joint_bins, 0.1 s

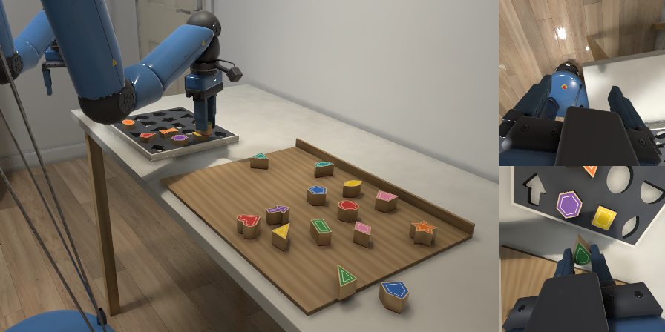R joints -18 8 104 0 -112 -96, 457 -97 81, 0 0 -100, 92 39 0, 29. L joints 40 2 109 0 -111 20, 355 447 68, 0 0 -100, 87 -50 0, 94. Torso joints 710. Base. Camera -227 -974 462, 63 66 -41, 73 -68 2

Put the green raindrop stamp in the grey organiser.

114 135 119 128 130 106 74 128 128 128 128 128 128 255 128 128 128 128
